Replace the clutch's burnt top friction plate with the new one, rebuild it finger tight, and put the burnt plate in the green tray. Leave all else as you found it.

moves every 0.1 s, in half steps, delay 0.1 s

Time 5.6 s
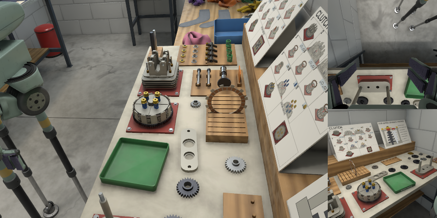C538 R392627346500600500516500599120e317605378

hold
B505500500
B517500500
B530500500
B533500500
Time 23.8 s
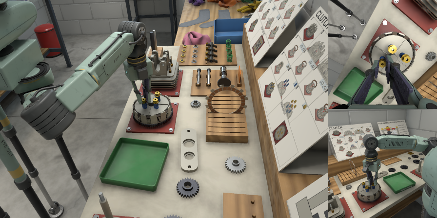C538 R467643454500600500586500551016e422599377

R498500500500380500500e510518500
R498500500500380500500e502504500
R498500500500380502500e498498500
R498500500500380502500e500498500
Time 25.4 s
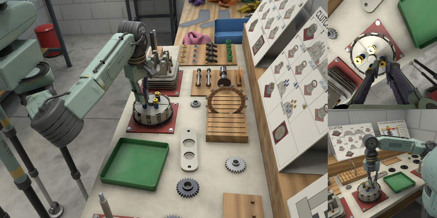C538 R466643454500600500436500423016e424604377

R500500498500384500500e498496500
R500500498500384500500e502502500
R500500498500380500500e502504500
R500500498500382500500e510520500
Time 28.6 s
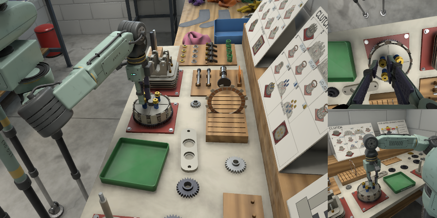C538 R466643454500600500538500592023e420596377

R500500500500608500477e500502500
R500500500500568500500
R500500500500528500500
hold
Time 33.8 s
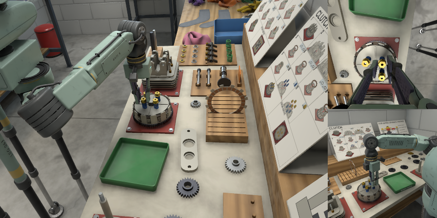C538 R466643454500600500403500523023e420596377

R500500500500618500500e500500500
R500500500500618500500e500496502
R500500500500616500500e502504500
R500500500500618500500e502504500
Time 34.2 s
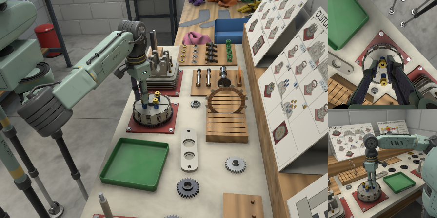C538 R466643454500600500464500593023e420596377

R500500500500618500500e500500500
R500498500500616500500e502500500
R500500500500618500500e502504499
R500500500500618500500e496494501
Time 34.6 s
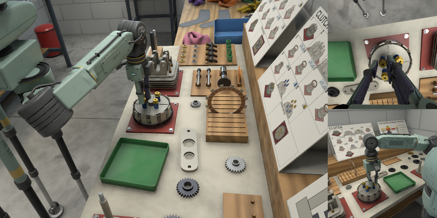C538 R466643454500600500538500592023e420596377

R500500500500608500477e498498500
R500500500500568500500e503508497
R500500500500526500500
hold
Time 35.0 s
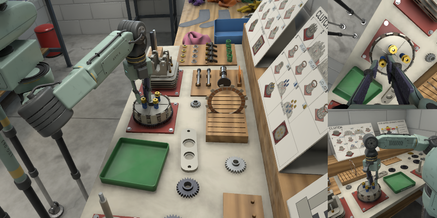C538 R466643454500600500590500544019e420596377

R500500498
hold
hold
hold
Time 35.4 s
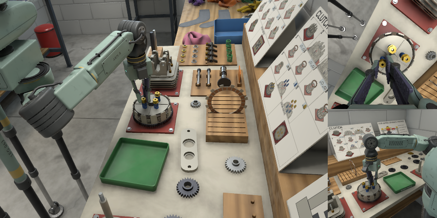C538 R466643454500600500591500542016e420596378

R500500498500492500500
R500500498500452500500
R500500498500408500500
R500500498500388500500e521540497
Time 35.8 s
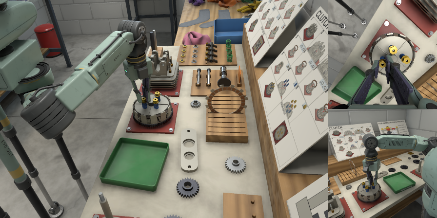C538 R466643454500600500583500555016e422599377

R500500498500382500500e509518498
R500500498500382500500e500500500
R500500500500384500500e496494499
R500500500500384500500e502502500
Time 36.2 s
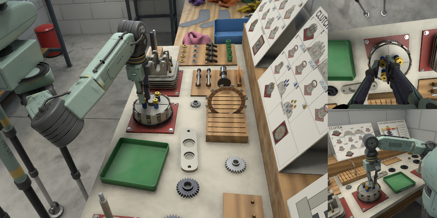C538 R466643454500600500514500599016e424604377

R500500500500382500500e500500500
R500500500500384500500e498498500
R500500500500382500500e502502500
R500500500500382500500e500502500
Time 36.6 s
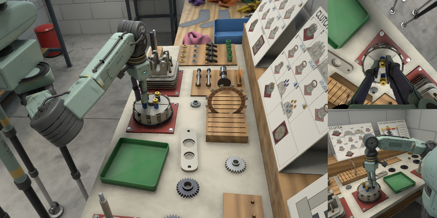C538 R466643454500600500434500575016e424604377

R500500500500380500500e500500500
R498500500500382500500e500500500
R498500500500382500500e498494501
R498500500500382500500e502504500
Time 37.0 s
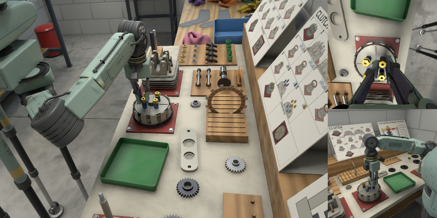C538 R467643454500600500401500488016e424604377

R498500500500382500500e502504500
R498500500500380500500e498494501
R498500500500382500500e498494501
R499500498500382500500e500500500
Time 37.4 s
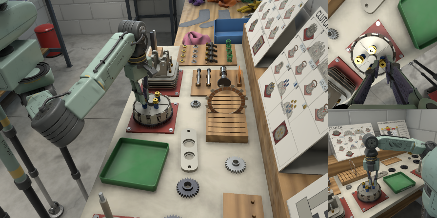C538 R467643454500600500436500423016e424604377

R499500498500382500500e500502500
R499500498500382500500e502504500
R499500498500388500500e496496499
R499494498500430500500
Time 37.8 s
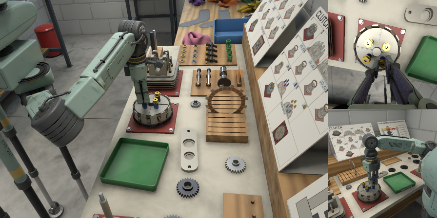C538 R467643454500600500518500402016e425604377

R499490498
R499492498e498492501
R500496500
hold
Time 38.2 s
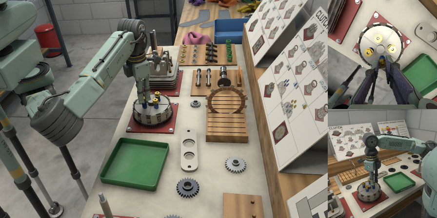C538 R466641453500600500547500412016e424603377

hold
R500482498
R506468493500506500500
R524474469500532500500e480480497
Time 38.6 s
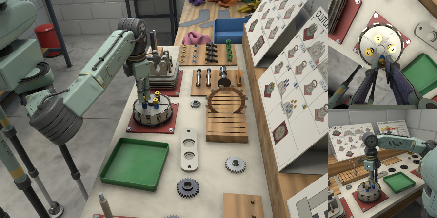C538 R467639453500600500546500411016e424601377

R546492441500560500500e467480490
R561510422500580500500e467486485
R569522414498590500500e470488486
R569528412499592498500e477490492
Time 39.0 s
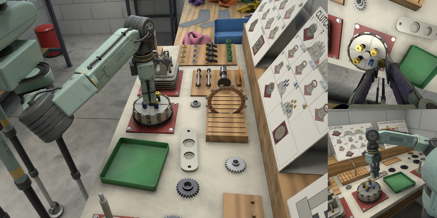C538 R475638443499600500510501400016e419599376

R570530410499594498500e481494493
R569528412499592498500e492496498
R569528412498592500500e503496503
R572528411498594500500e511498507
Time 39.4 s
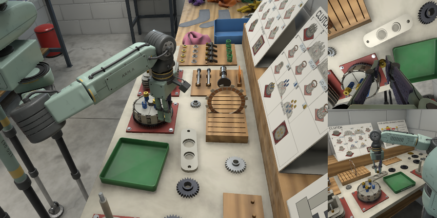C538 R492644422499600500437500422016e416597375

R571528413499592498500e517502508
R571528413499594498500e524506512
R569528414499592498500e532510514
R572530411498594500500e540512520
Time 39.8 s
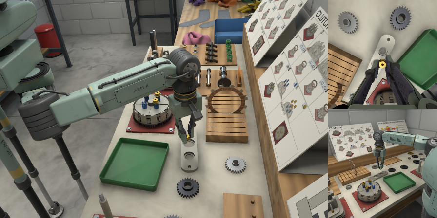C538 R505649405499600501404500471016e420598376

R566532417498588500500
R550548440499566498500
R532566463499542498500
R516562483498518500500e511526499
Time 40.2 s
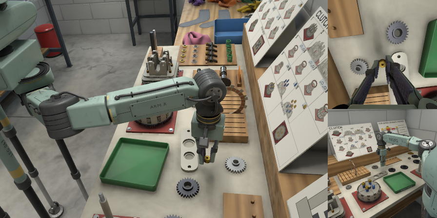C538 R519659387500600501406499535016e429605380

R505544495498506500500
R501522502
R500510502500500500510
R500500502500498500509
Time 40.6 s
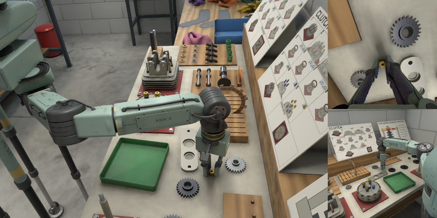C538 R520667386500600500408500540016e430607379

R500500500
hold
R500500500
hold
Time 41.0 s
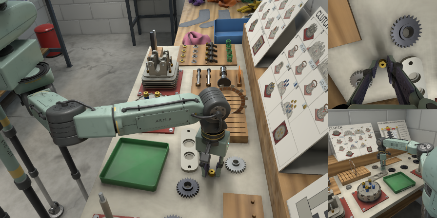C538 R520667386500600500408500539025e430607379

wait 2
R500484500
R500466502500504500500
R492448517500514500500
R481440534500530500500
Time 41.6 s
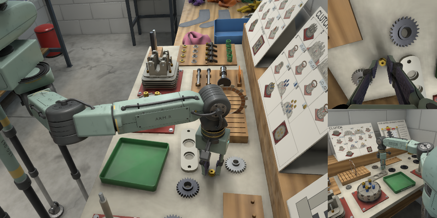C538 R520664386500600500408500540025e430606380

R466448562500554500500e476470496
R457464582500572500500e474484489
R453472591500580500500e478488490
R450472595502584500500e485488494
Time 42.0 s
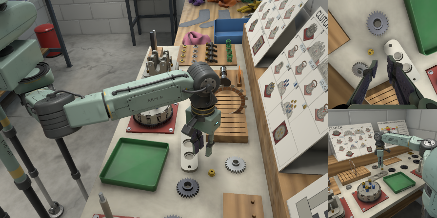C538 R513653398500600500429501570025e425600379

R449472597502586500500e488490497
R452474593502584500500e498498500
R452474595501584502500e500490506
R450474595501584502500e508494508
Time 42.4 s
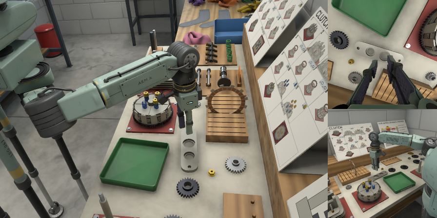C538 R503647418501600499483501599025e422598378

R449472597502584500500e512494511
R452472593502582500500e515492514
R452472595502586500500e517484521
R451472597502586500500e525486525
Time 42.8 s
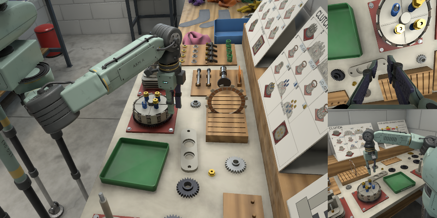C538 R492641438501600499543500590025e424595380

R450472595502584500500e530492528
R453478589501580502500e532496529
R466508564501558502500e531512518
R481536536502534500500e521522505
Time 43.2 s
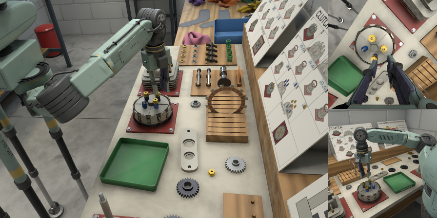C538 R480636460500600499590500545025e431593387

R494544515502516500500e509520496
R499536504
R500520500
hold
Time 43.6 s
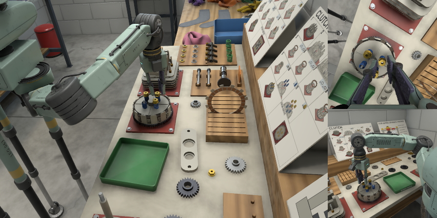C538 R479644463500600500594500535025e433597387

hold
hold
R500500500500500500475
hold
hold
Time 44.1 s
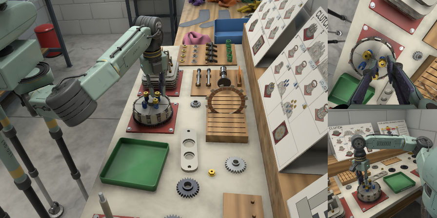C538 R479644463500600500594500535024e433597387

hold
hold
hold
hold
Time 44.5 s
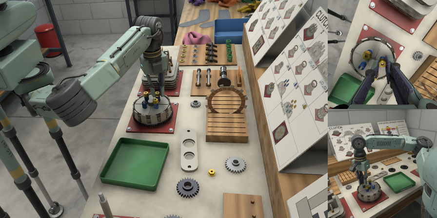C538 R479644463500600500594500535016e433597387

hold
R500500500500492500500
R500500500500452500500
R500498500500408500500
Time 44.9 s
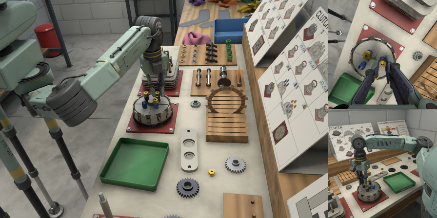C538 R479644463500600500593500537016e433597387

R500498500500386500500e521542499
R500498500500382500500e510520500
R500498500500382500500e504510499
R500498500500384500500e498496500
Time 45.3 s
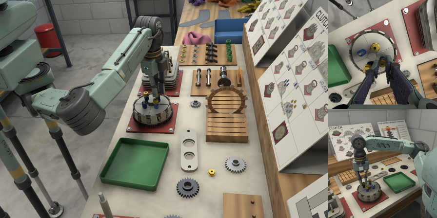C538 R479644463500600500542500591016e436604386

R500498500500384500500e500500500
R498498500500382500500e498498500
R499498498500382500500e504508501
R499498498500382500500e498498500
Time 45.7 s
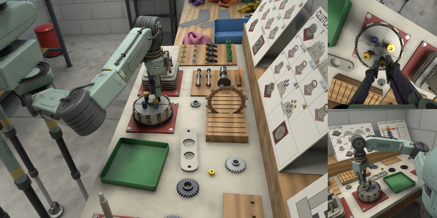C538 R479644463500600500459500591016e437604386

R499498498500384500500e500500500
R500498498500380500500e498496500
R500498498500380500500e502502500
R500498498498382500500e498496500
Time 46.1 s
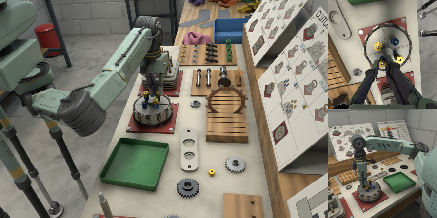C538 R479644463500600501404500527016e437605386

R500498498498382500500e498494501
R501498496500382500500e498498500
R501498496500382500500e500500500
R501498496498384500500e500500500
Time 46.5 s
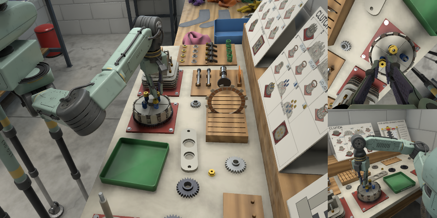C538 R479644463500600501418500443016e437605386

R502498499499380498500e498492501
R502498499500384498500e500498500
R502498499500382500500e498496500
R502498499500382500500e502504500
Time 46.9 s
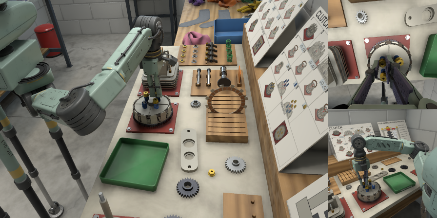C538 R479644463500600500489500401016e437605386

R502498499500384498500e510524500
R502498499500390498500e516534502
R502498499500428498500
hold
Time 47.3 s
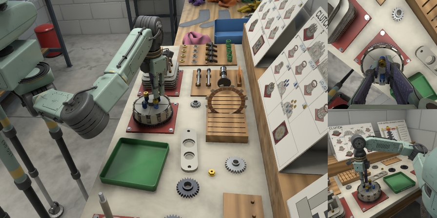C538 R479644463500600500568500427016e439609387

R502500500500496500500
hold
R502500500500508500510
R502498500500550500507e490480498
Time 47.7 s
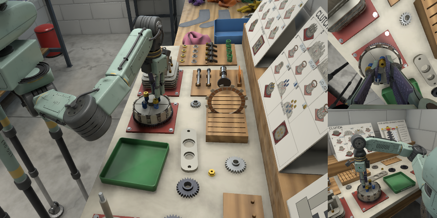C538 R479644463500600500576500435016e439610387

R502500500500594500500
R500500500500614500500e478456497
R500500500500616500500
R500498500500616500500e475452500
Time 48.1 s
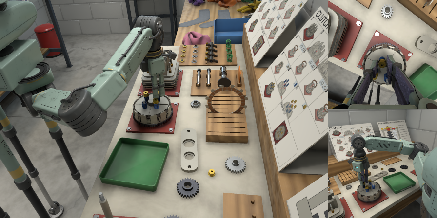C538 R479644463500600500528500404023e436604386

R500500500500618500500
R498500500500616500500e487480501
R500500500500618500500e499502498
R500500500500616500500e498498500
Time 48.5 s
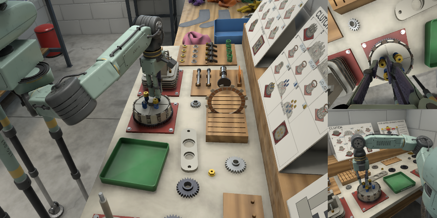C538 R479644463500600500437500422023e433596387

R500500500500616500500e502502500
R500500500500618500500e498498500
R500500500500618500500e500500500
R500500500500618500500e500500500
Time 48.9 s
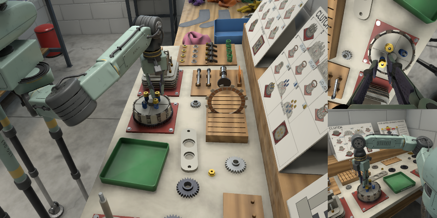C538 R479644463500600500401500486023e432596387

R500500500500616500500e500500500
R500500500500618500500e502502500
R500500500500616500500e498496501
R500500500500618500500e502502500
